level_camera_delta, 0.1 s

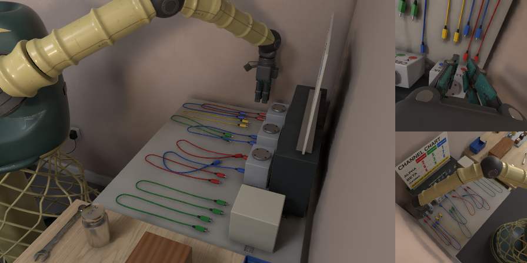R 266 588 1149, 0 100 0, 41 0 91, 20. Base. Camera 709, 0 55 83, 100 0 0

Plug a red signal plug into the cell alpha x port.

R500503501 B500500500
